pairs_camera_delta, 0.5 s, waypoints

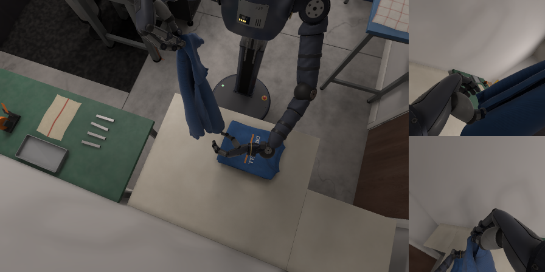R -58 -228 558, 71 42 56, -37 90 -21, 0, tips 13 41 124, 21 51 126, 1 51 126, -12 47 122, -27 49 109. L 67 12 1060, -73 -64 23, 68 -72 14, 40, tips 15 -19 124, 21 -74 125, 4 -74 125, -13 -75 122, -28 -77 109. Base. Camera 2196, -8 -26 -96

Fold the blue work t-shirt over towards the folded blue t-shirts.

R: position x=+0 y=-1 z=+0 rotation rx=+0.0 ry=-0.3 rz=-0.2 grip=+1 thumb thumb_x=+7 thumb_y=+36 thumb_z=-20 index index_x=-2 index_y=-22 index_z=-11 middle middle_x=+4 middle_y=-12 middle_z=-7 ring ring_x=+0 ring_y=+1 ring_z=+0 little little_x=+0 little_y=+1 little_z=+0 | L: position x=-23 y=-22 z=+8 rotation rx=-0.2 ry=-0.5 rz=-2.1 grip=+1 thumb thumb_x=+0 thumb_y=+0 thumb_z=+0 index index_x=+0 index_y=+0 index_z=+0 middle middle_x=+0 middle_y=+0 middle_z=-1 ring ring_x=+0 ring_y=+0 ring_z=+0 little little_x=+0 little_y=+0 little_z=+0 | base forward=+0 left=+0 turn_left=+0.0
